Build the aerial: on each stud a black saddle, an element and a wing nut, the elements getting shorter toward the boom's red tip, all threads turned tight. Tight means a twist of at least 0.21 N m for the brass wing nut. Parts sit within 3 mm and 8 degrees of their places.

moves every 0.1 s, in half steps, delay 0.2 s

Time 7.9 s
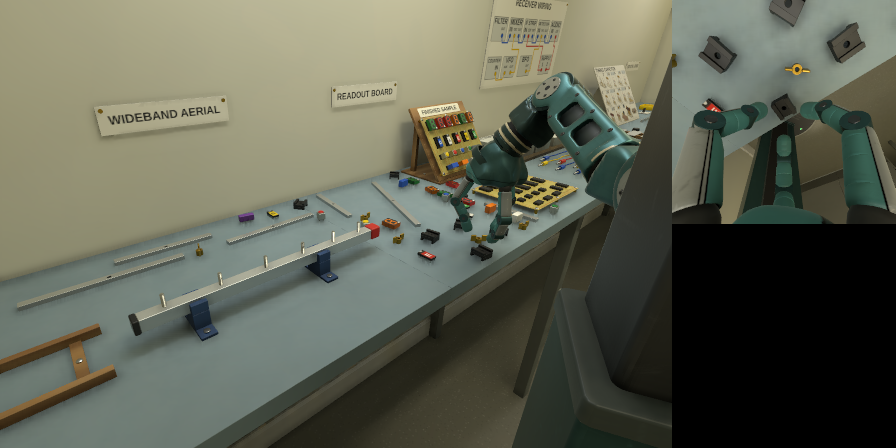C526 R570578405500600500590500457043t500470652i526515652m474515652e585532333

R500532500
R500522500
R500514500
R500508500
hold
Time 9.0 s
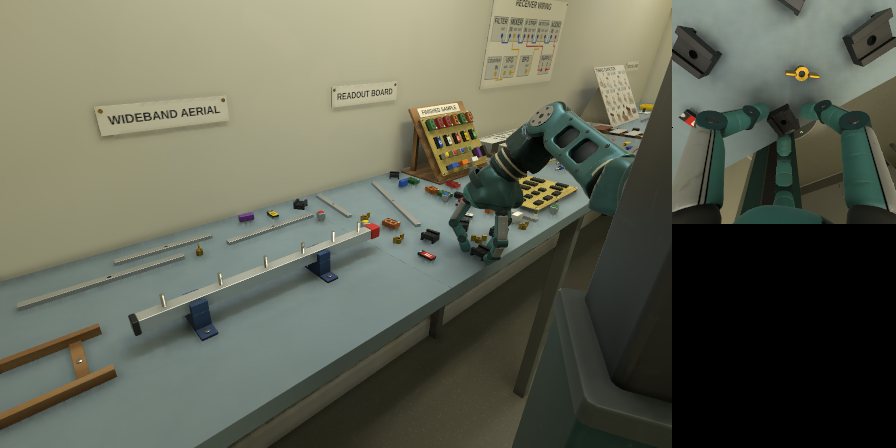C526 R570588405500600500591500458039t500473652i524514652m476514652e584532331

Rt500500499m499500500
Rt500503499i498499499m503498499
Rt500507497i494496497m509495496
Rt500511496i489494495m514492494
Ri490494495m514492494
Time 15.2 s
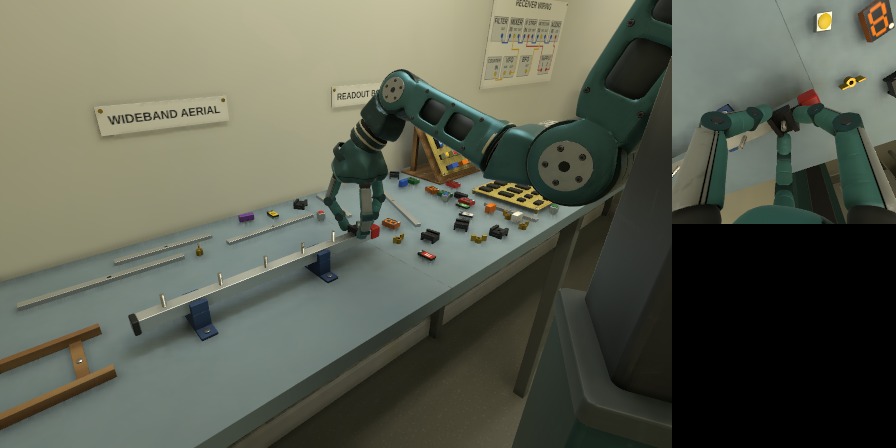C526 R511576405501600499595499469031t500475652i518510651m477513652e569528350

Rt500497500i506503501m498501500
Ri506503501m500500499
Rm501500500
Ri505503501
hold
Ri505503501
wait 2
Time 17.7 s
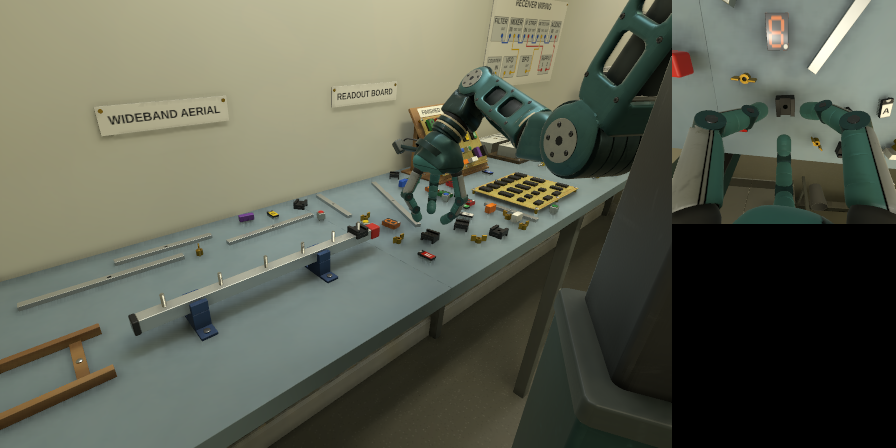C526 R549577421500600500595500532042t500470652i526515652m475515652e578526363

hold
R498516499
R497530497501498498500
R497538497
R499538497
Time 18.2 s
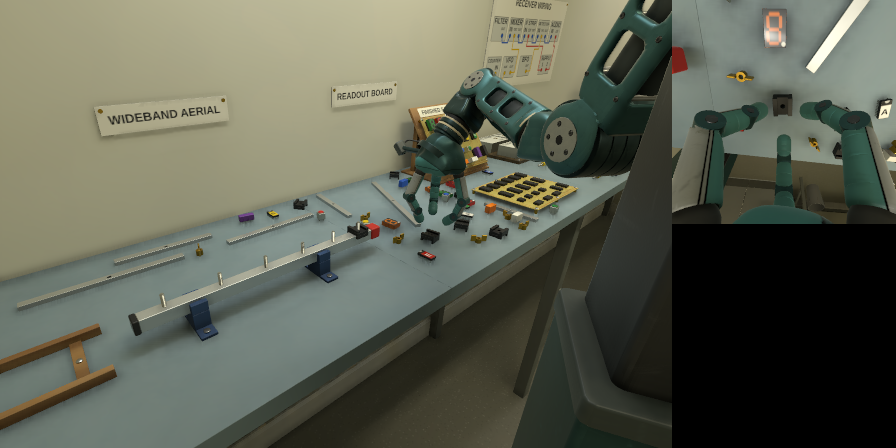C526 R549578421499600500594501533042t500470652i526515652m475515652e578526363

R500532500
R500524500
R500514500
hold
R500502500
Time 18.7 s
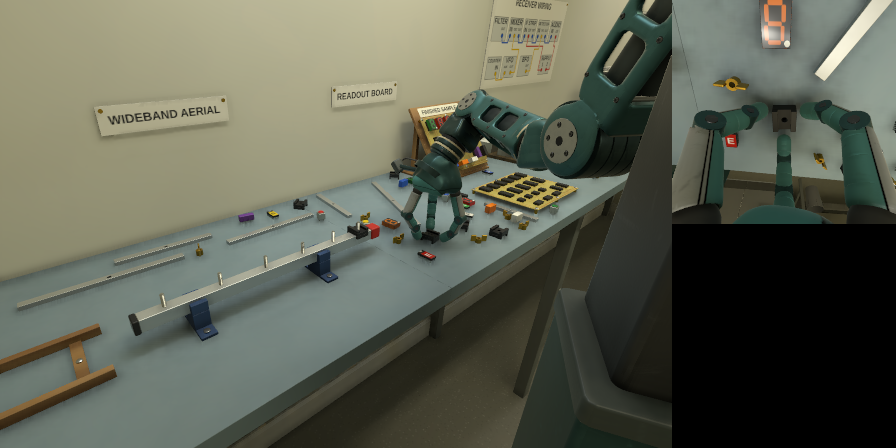C526 R549587421500600500594500534042t500470652i526515652m475515652e578526362

Rt500502500i499499500m501499500
R500500500t500505500i497498500m503498500
hold
Rt500505500i497498500m503498500
Rt500504500i497498500m503498500
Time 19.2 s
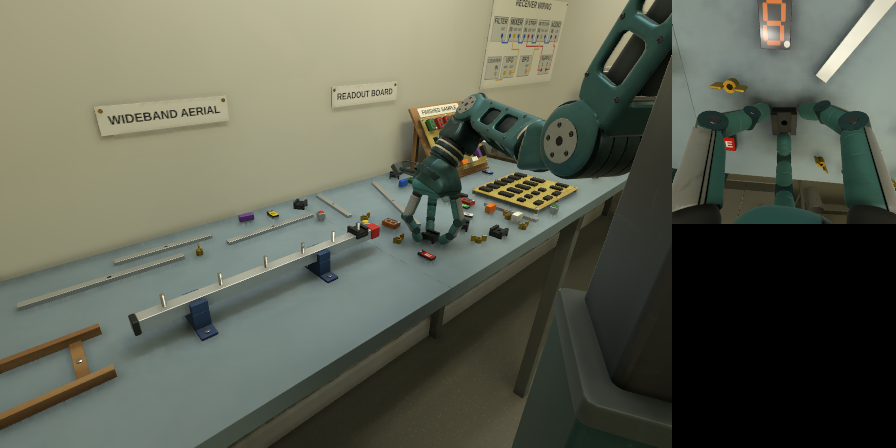C526 R549588421500600500594500534037t500474652i524514652m476514652e578526362

Ri497498500m503498500
Rt500501500i499500500m501500500
Rt500505498i494497498m504497498
Rt500509496i489494495m509495496
Rt500511495i486492493m512493494
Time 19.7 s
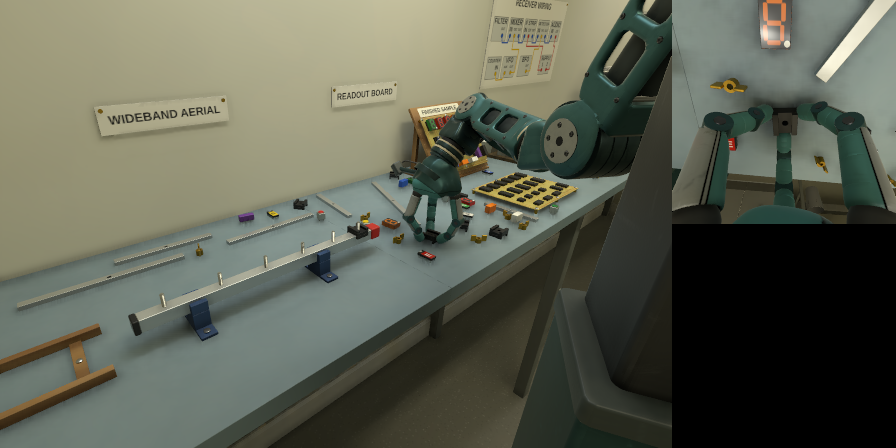C526 R549588421500600500594500534031t500477653i522513652m480512652e578526362

Rt500508496i489494495m508495496
R500492500t500506497i492495496m505497498
R500484500
R500476500
R500468500
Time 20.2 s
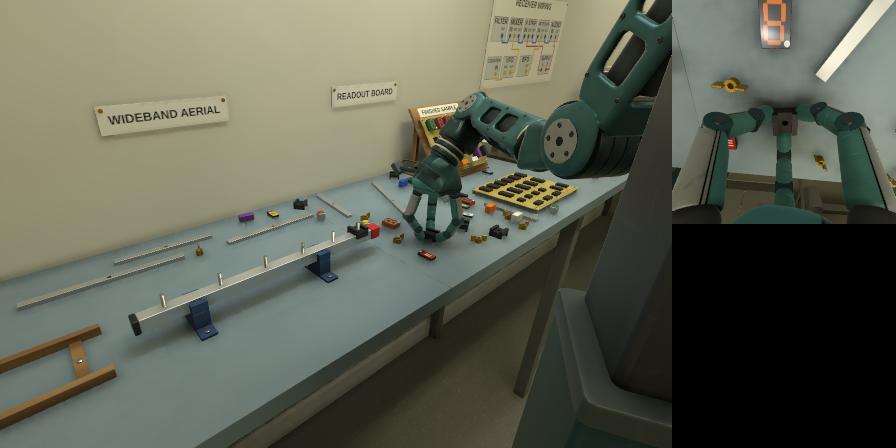C526 R549587421500600500594500534028t500478652i521512652m482510651e578526362

R500460500
R500458500
R500472500
R500488500
hold
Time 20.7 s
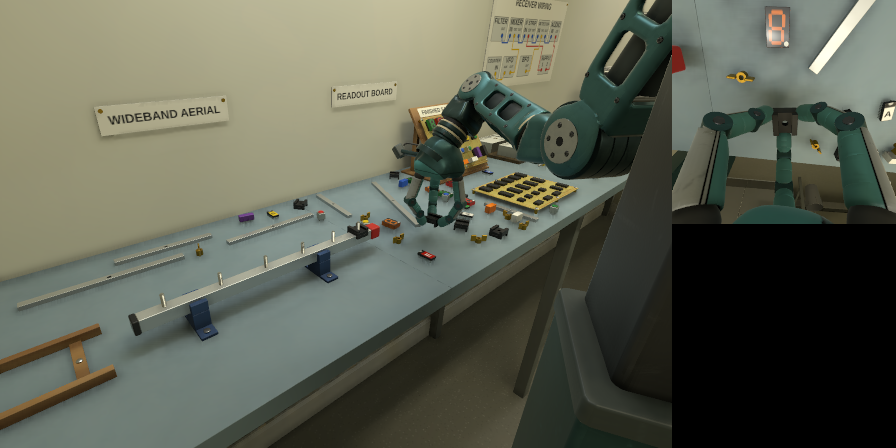C526 R549578421500600501594500534028t500478652i521512651m482511651e578526362

hold
R488492492498502499500
R472482485
R453472474500504500500
R438464467500506500500
R422460459499508502500
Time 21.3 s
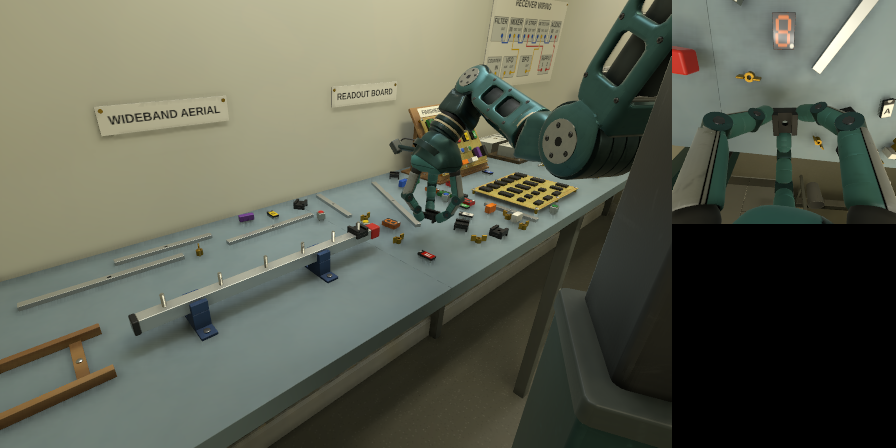C526 R546576419501600500594500533028t500478652i521512651m482511651e577526362

R409462453499510502500
R403476448500510500500
R399490447500510500500i492494497
R399498447500510500500i491494496
R403500448502510501500t500508497i490493495m507496497
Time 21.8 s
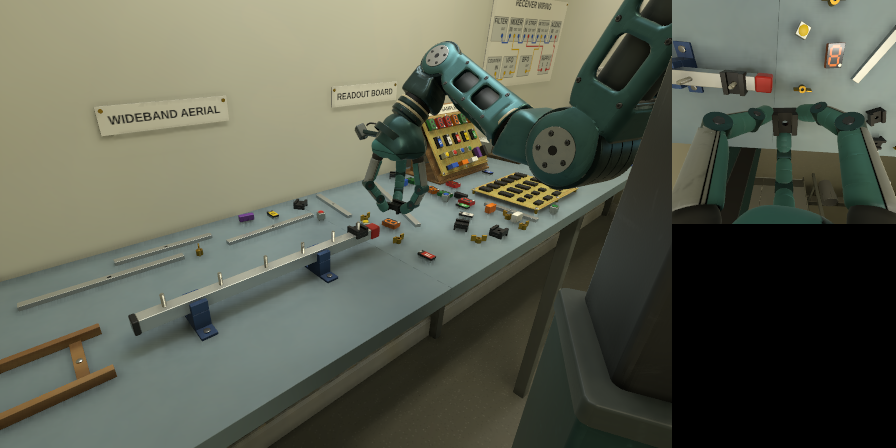C526 R528567410500600500596500527028t500478652i521512651m482511651e571527357

R415504456502508501500t500509496i488492494m508495496
R433510464500506500500t500510496i488491494m509495496
R457514478500506500500i488492495
R477516487t500506498i492494497m504498498
R491510496i492494497
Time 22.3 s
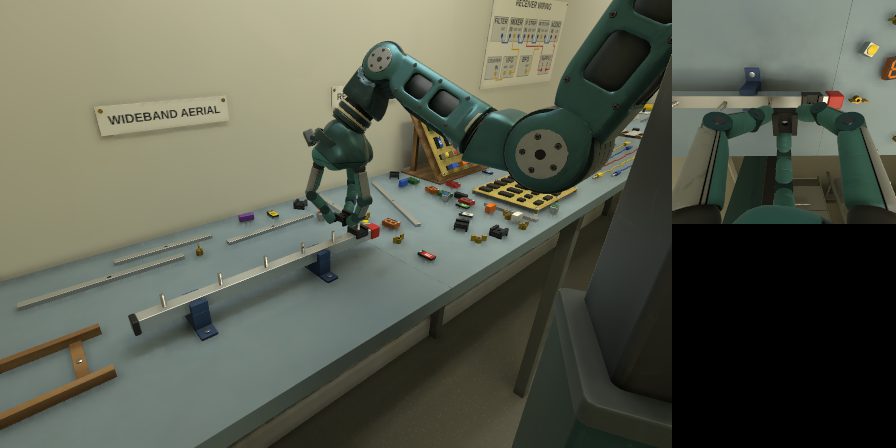C526 R502568397502600500598498518028t500478651i521512651m482510651e563526354

R499504497i492493496
Ri492493496m505497498
Ri492493496
Ri492493496
R500500500502500501500i492493496
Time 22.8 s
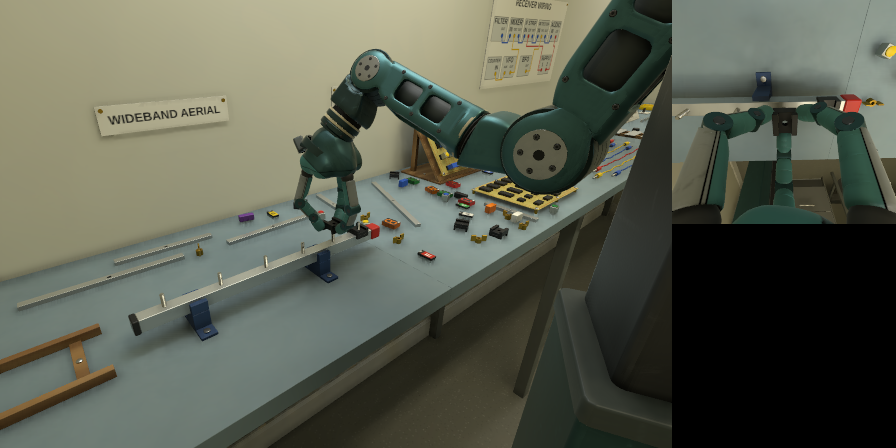C526 R499570395502600500599498517028t500478652i521512652m482511651e562526353

R500502500504500502500i492493496
R500508500i492493496
R501514498i492493496
R501514498i492493496
R500512500i492493496
R499508502i492493496m504497498
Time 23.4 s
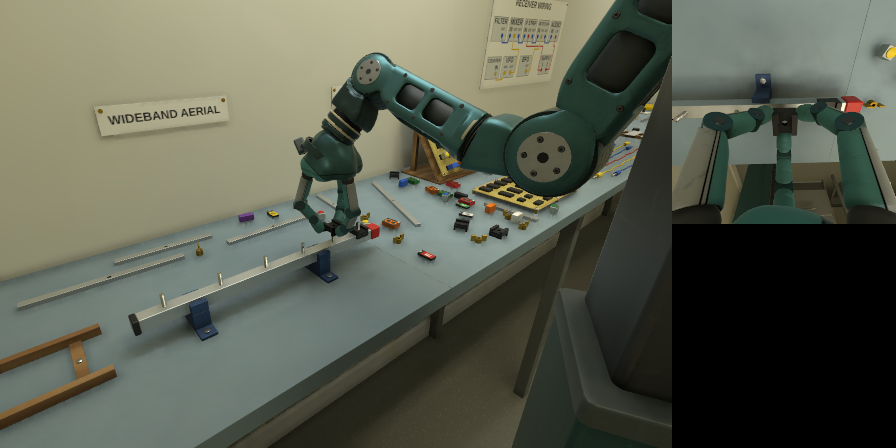C526 R499571395501600502599499517028t500478652i521512652m482511651e563526352

Ri492493496
Ri492493496
R501500498i492493496
Ri492493496
Ri492493496
R500502500t500507497i492493496
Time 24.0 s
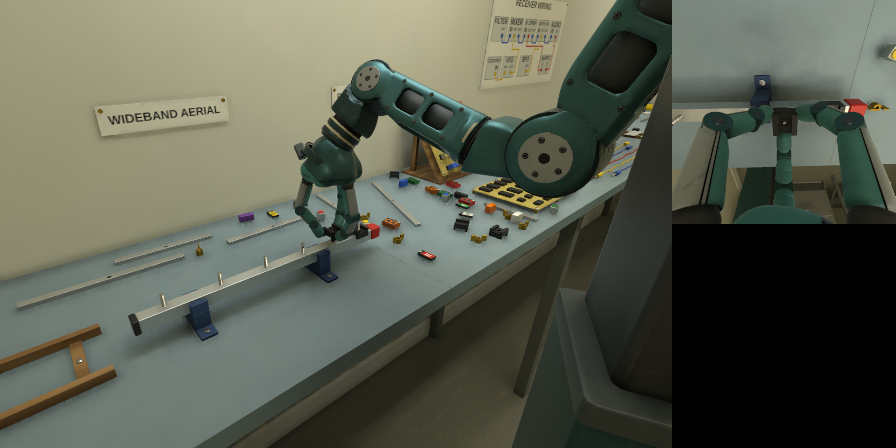C526 R499573395501600502599499517028t500478652i521512652m482511651e563527352

R502508501497500501500i492493496
R502516501i492493496
R499514502i492493496m504497499
R499510502i492492496
R500504500i492492496
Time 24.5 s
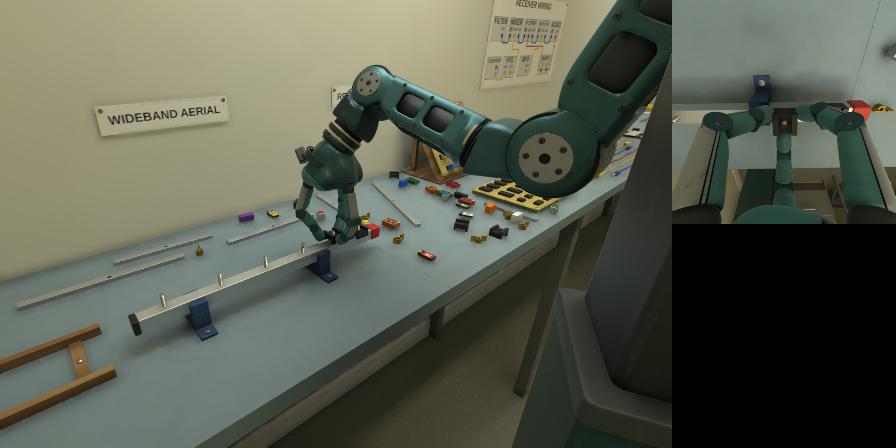C526 R499575395500600501599500517028t500478652i521512652m482511651e563527352

R503502497i491492496m505497498
R503504499t500508497i490491495m507496497
R500504500t500507498i492493496m506497497
Rt500502499i497498499m502499499
R500504500500500500500t500499500i501500500m499500500
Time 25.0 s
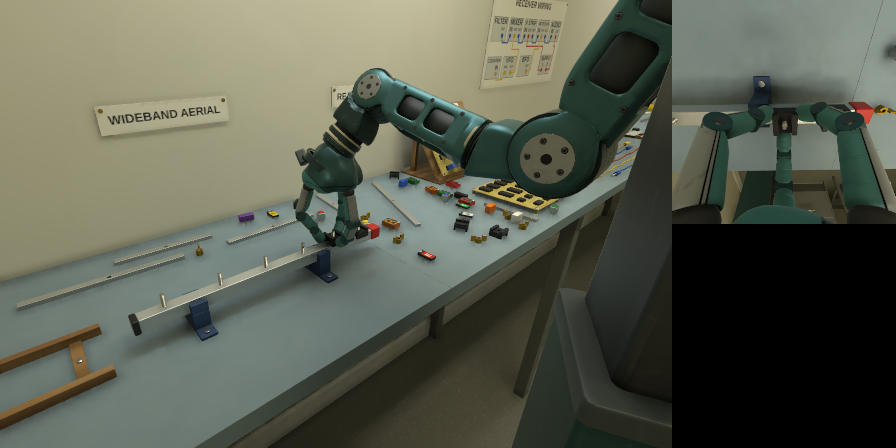C526 R499576395500600501599500517028t500478651i521512652m482511651e564527352

Rt500498500i501501500m498501500
Rt500498500i502501500m498501500
Rt500497500i502501500m498501500
Rt500495500i504502500m497502500
hold
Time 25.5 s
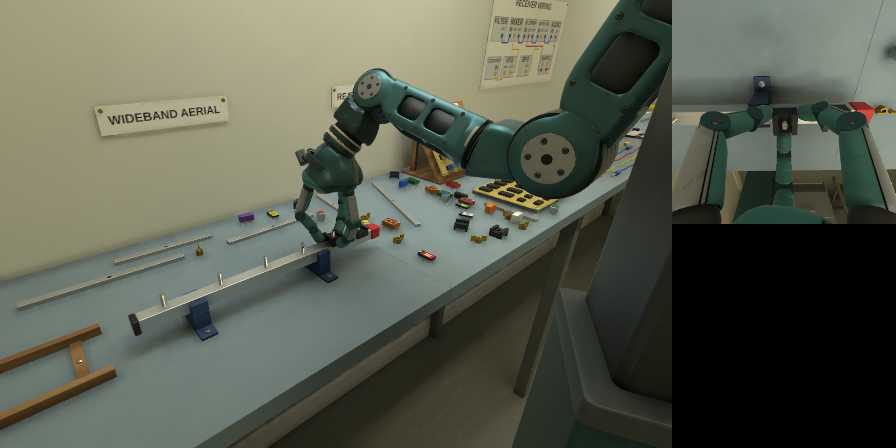C526 R499576395500600501599500517032t500477651i522513651m480512651e564527352

Rt500495501i505503501
hold
hold
Rt500501500
hold
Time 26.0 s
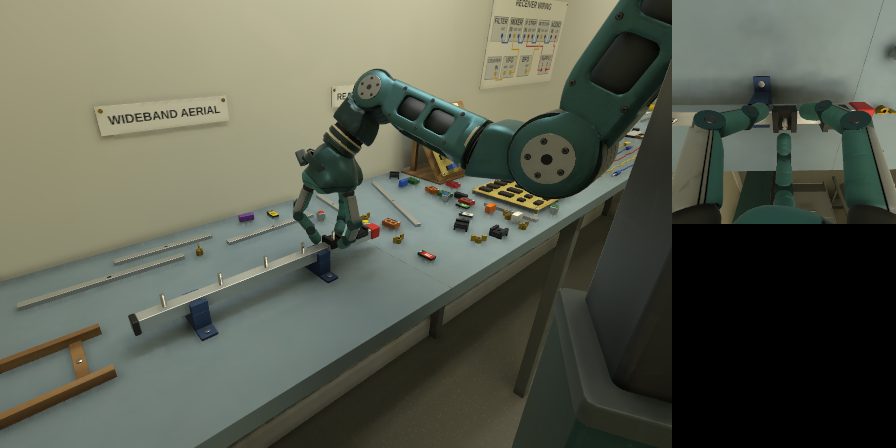C526 R499576395500600501599500517040t500471652i525514651m477513651e564527352

Ri504502502
hold
R500500500
R500490500
R503476503t500501500
R509458509500502500500t500500501i499500500m499501500
R522452515500506500500t500499501i497498500m498501501
R551464528500514500500t500498501
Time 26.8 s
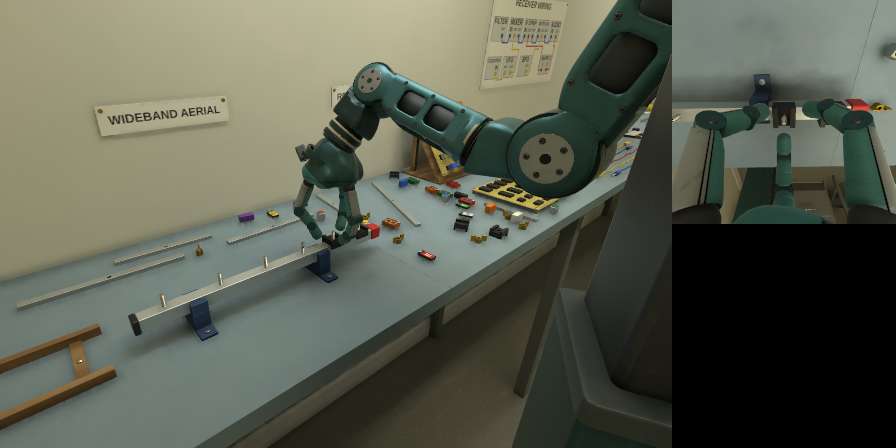C526 R500573395500600501599500517041t500473652i528516653m477513651e563527352

R578484545498520499500m498501501
R594496554498522499500
R596498555500522500500t500499500
R594502554500522500500
R592506554498522499500
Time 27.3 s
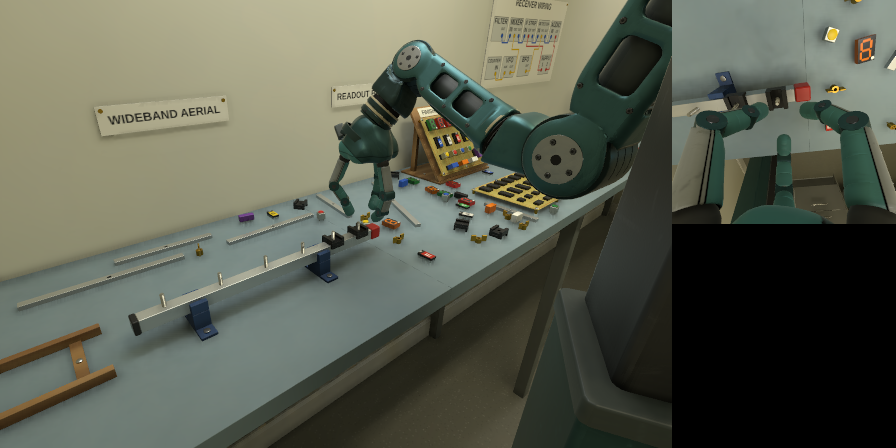C526 R517567405500600500600500502042t500471653i525515653m475515652e569528353

R592514554498522499500
R590520553501522498500
R590524553501522498500i501500500
R592526554501522498500
R592524554501522498500
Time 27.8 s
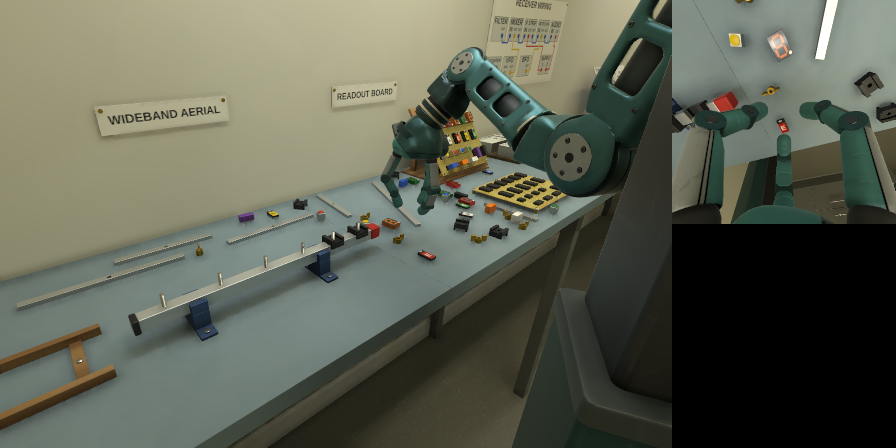C526 R541570419499600500598500482042t500470653i525515653m474515652e577528355

R588524552501520498500
R579520548501518498500
R567518540500516500500
R548512529502512501500
R532508517501508498500
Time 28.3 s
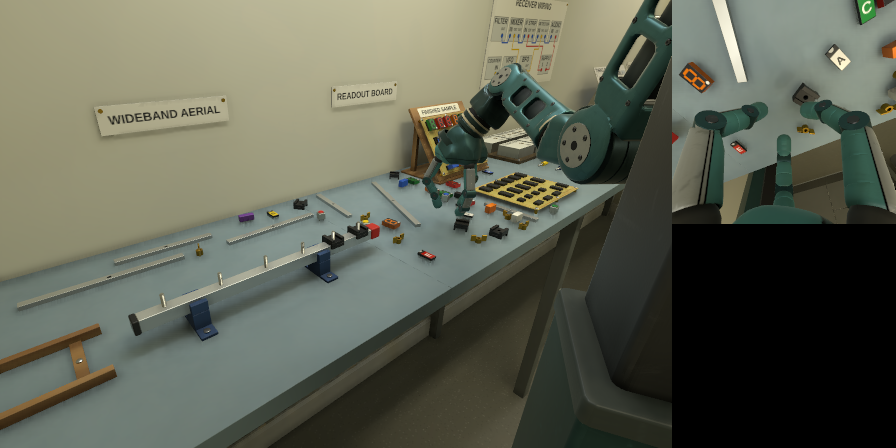C526 R563576432500600499593500464043t500470653i526515653m474515652e583527360

R515504509501504498500
hold
hold
hold
hold
hold
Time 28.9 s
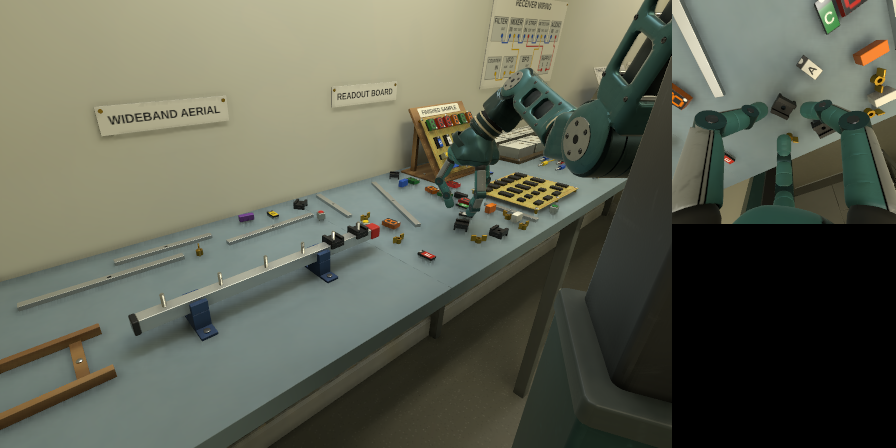C526 R569577435500600500591500460043t500470653i526515653m474515652e585526363

R499500497
hold
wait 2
R499514497
R499528497500498500500
R499538497
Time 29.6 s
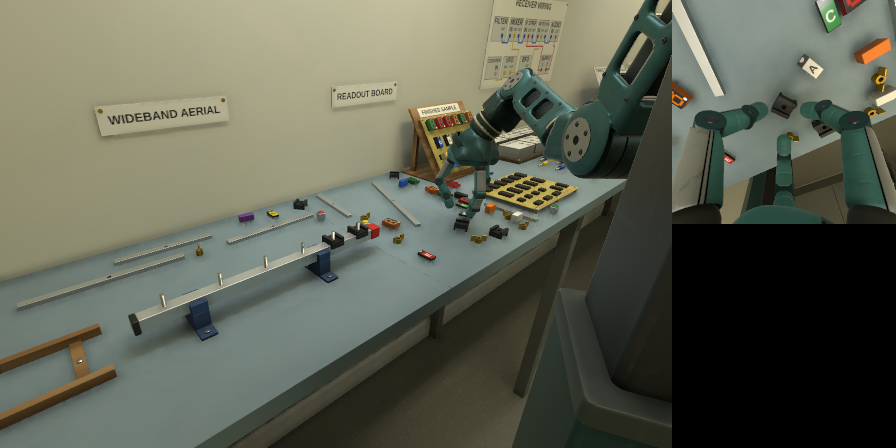C526 R569577435500600500592500460043t500470653i526515653m474515652e585526362

R500538500
R500532500
R500522500
R502512501
R502506501
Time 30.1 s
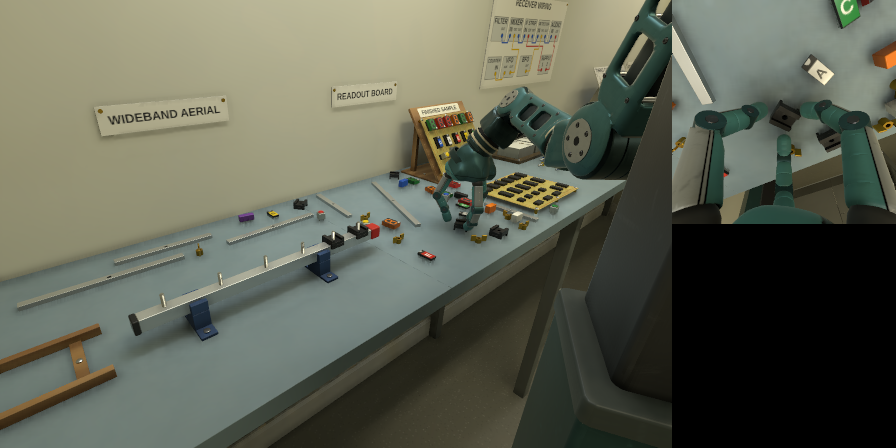C526 R569586434500600499592500460043t500470653i526515653m474515652e585526362

R500502500
hold
Rt500503500i497498500m502499500
Rt500506500i495497500m504497500
hold
Rt500506500i495497500m504497500
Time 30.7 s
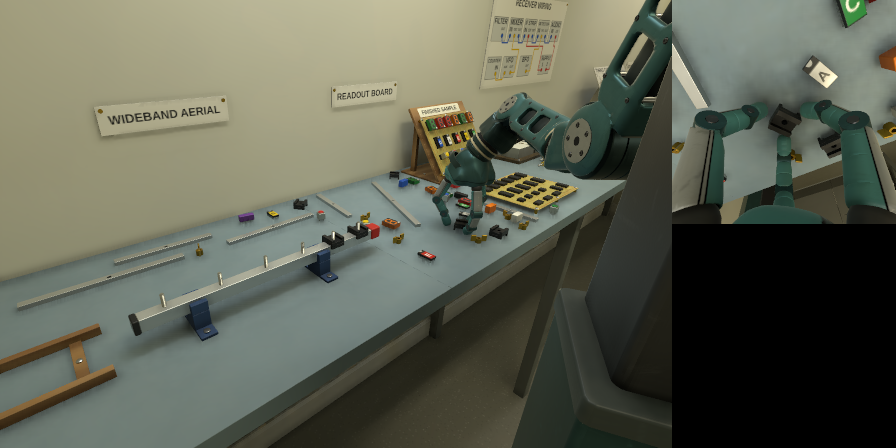C526 R569588434500600500592500460042t500471653i525515653m475515653e585526362

Rt500501499i498499499m501499499
Rt500504498i494497497m505497497
Rt500507497i490494495m510494495
R500494500t500510496i486492493m514492494
R500486500
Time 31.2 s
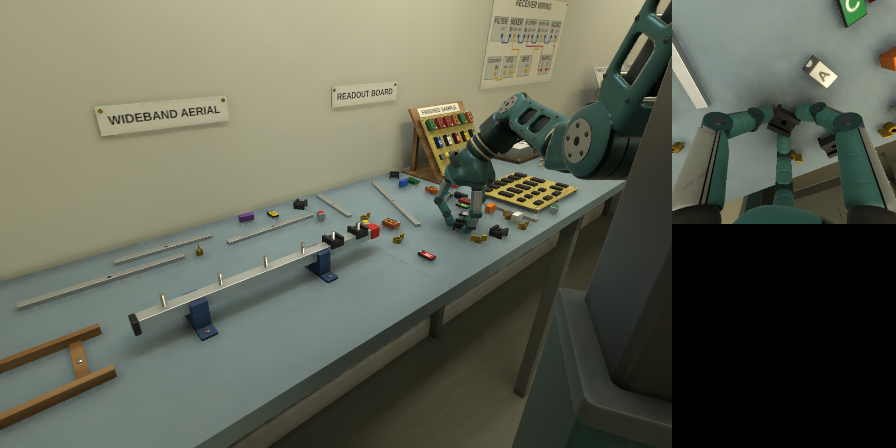C526 R569588434500600500592500460030t500478652i520512652m479512652e585526362

R500476500t500507497
R500468500i487493494
R500458500
R500456500
R500472500
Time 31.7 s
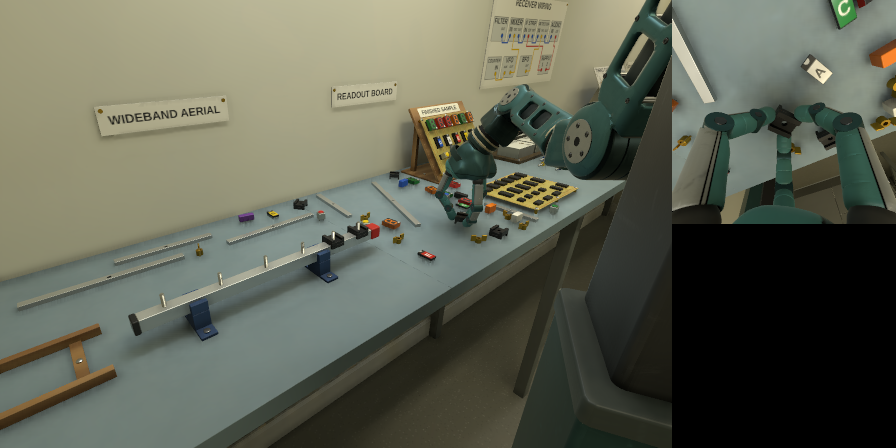C526 R569583434500600500592500460027t500480651i519511652m480512652e585526362

hold
hold
hold
R492498503502490501500
R482496505502476501500
R470496508503458499500
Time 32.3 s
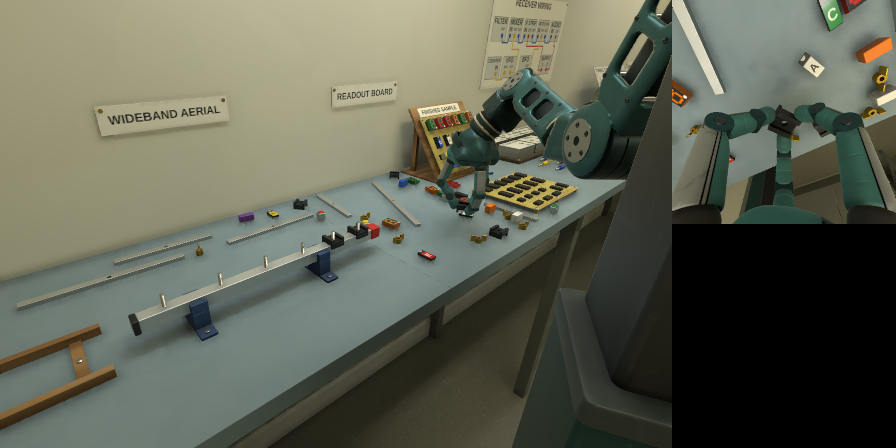C526 R569577434500600500592500460027t500480651i519511652m480512652e585526362

R458496509504446500500
R449494514504434500500
R445494514504428500500
R442494515507424499500
R443494513507424499500i487494494m513494494
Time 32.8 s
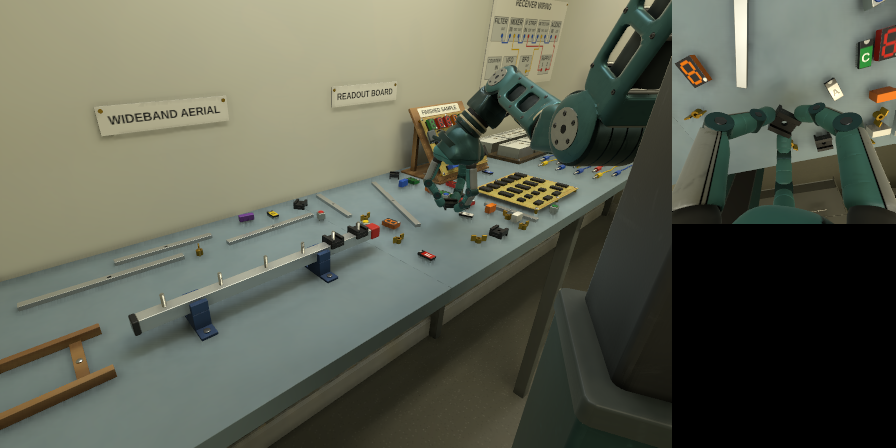C526 R560576437500600503600500498027t500480651i519511652m480512652e582523369

R443494513506422496500i487494494m514494494
R444496512506424496500i487494494m514494494
R444498512509424495500i487494494m514494494
R447498511509424495500i487494494m514494494
R448498511509424495500i487494494m514494494
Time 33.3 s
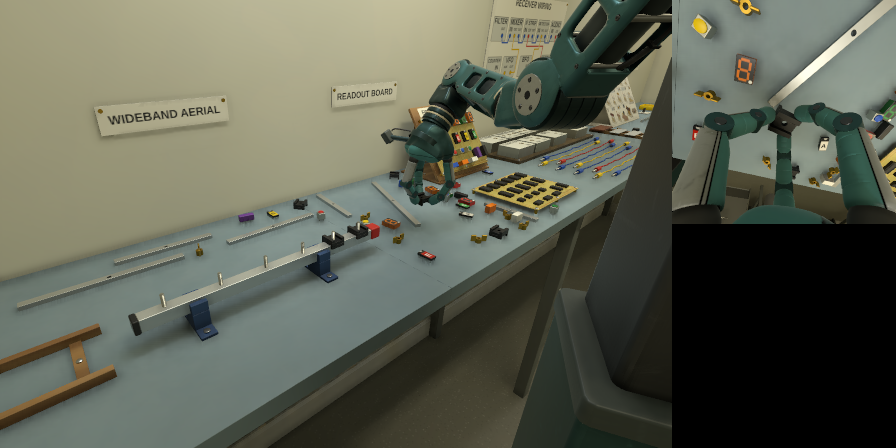C526 R546575440498600508578496562027t500480651i519511652m480512651e574514382

R452498509509424495500i486494494m514494494
R454498505510424493500i486494494m514494494
R455496501508424493500i486494494m514494494
R458496496505424494500i486494494m514494494
R460496490503424493500i486494494m514494494
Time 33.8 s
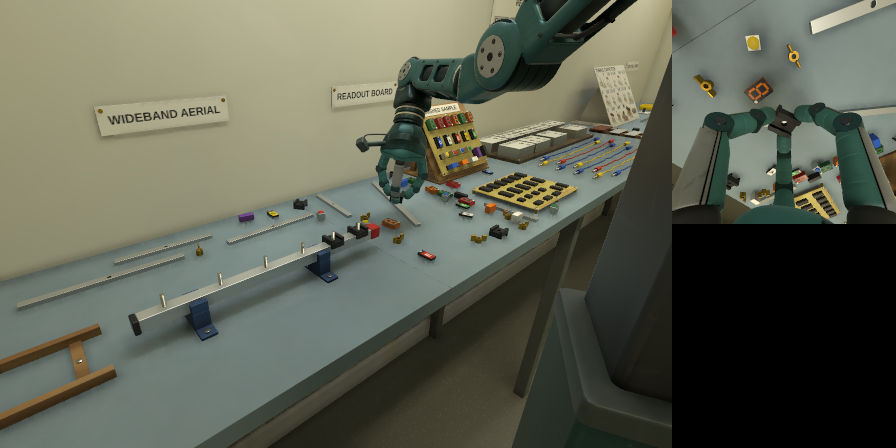C526 R533575443496599514521487597027t500480651i519511652m480512651e562503391

R462494487502424492500i486494494m514494494
R463492485502424492500i486494494m514495494
R462492482502424492500i486494494m514495494
R463494481502424492500i486494494m514495494
R465492480502424492500i486495494m514495494
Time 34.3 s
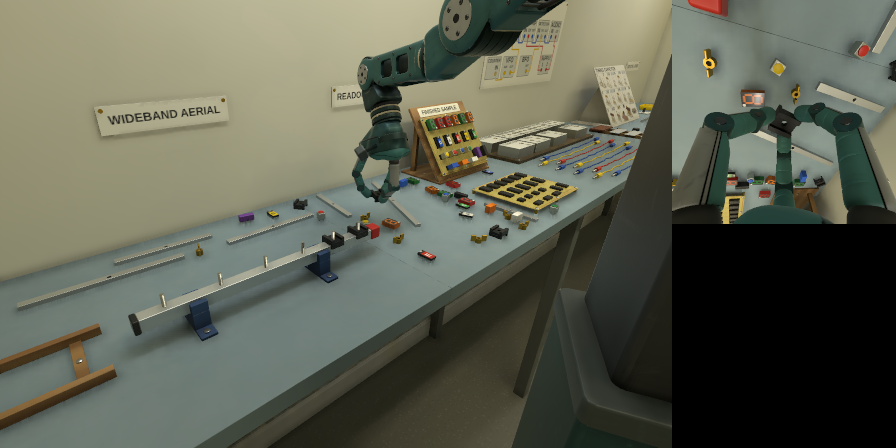C526 R522574441492599513454485587027t500480651i519511652m480512651e549492394

R467492480502424492500i486495494m514495494
R467492476502424492500i486495494m514495494
R468492474502424492500i486495494m514495494
R469492472502424492500i486495494m515495494
R471490471502424492500i486495494m515495494
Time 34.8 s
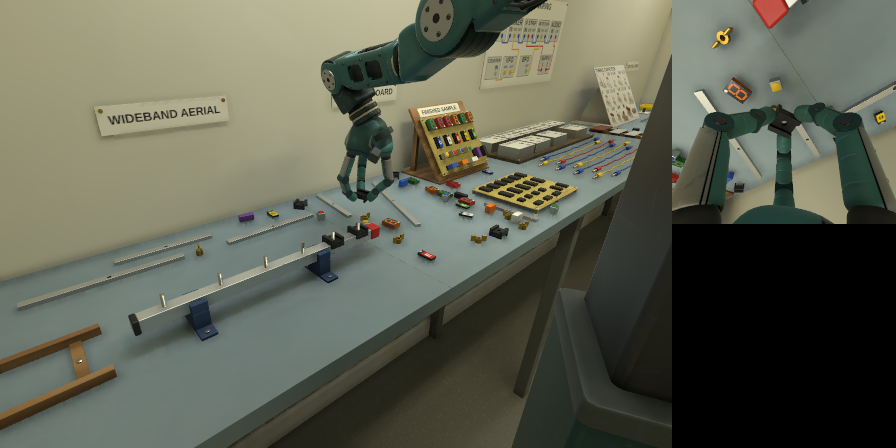C526 R513572435492599509408489537027t500480651i519511652m480512651e540494387

R470490469502424492500i486495494m515495494
R471490467502422492500i486495494m515495494
R470490464503424493500i486495494m515495494
R472492461503424495500i486495494m515495494
R472492456501424494500i486495494m515495494
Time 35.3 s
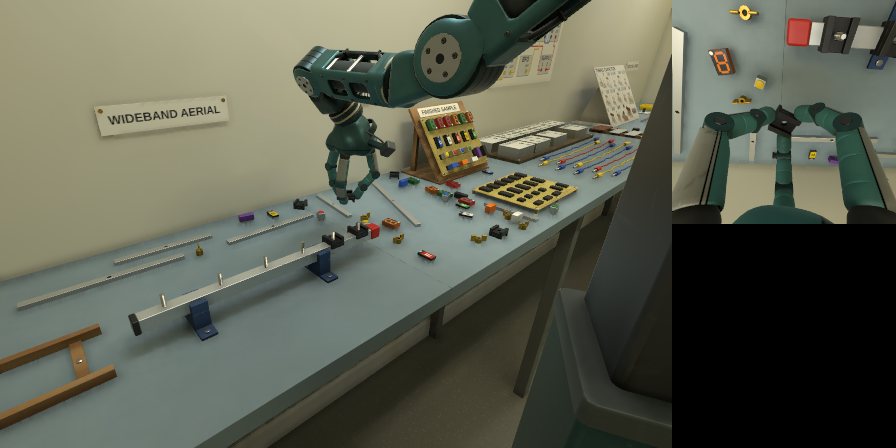C526 R505569428495600505405496470027t500480651i519511652m480512651e539505374

R473492454501422494500i486495494m515495494
R473492450502422496500i486495494m515495494
R474494446500422496500i486495494m515495494
R475494444500424496500t500506498i486495494m515495494
R476496443500424496500i486495494m515495494
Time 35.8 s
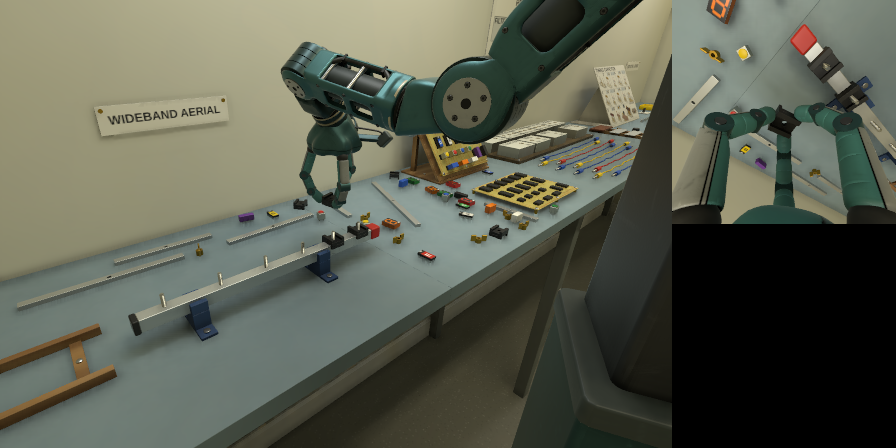C526 R498567416497600504447501416027t500480651i519511652m480512651e544515361

R476500438499424497500i486495494m515495494
R477502434499424497500i486495494m515495494
R479502431497424497500i486495494m515496494
R479502431497424497500i486495494m515496494
R483504437496434498500i486495494m515496494
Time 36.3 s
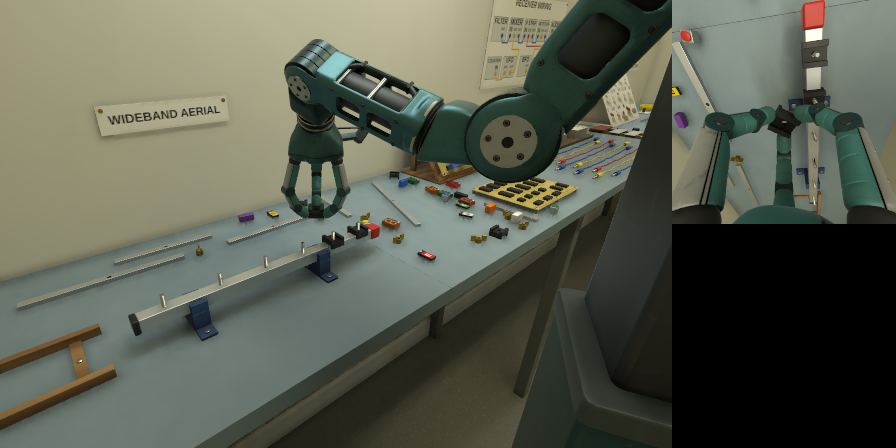C526 R491566401499600502512502401027t500480651i519511652m480512651e551522350

R487508448498448499500i486495494m515496494
R493514464498464499500i486495494m515496493
R495518478498478499500i486495494m515496493
Ri486495494m515496494
Ri485495494m515496494
